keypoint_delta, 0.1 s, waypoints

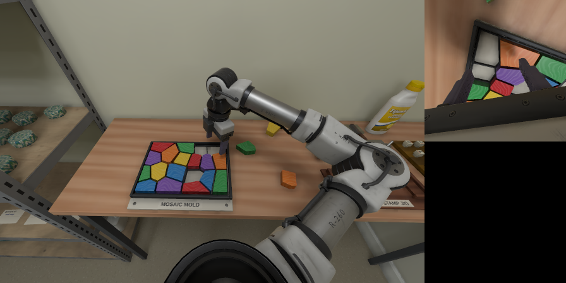R 12 422 414, -6 100 3, 51 6 -86, 79. Base. Camera 502, 0 71 70, 100 0 0

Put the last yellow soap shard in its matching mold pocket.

R609501561545498521449499494 B500500500
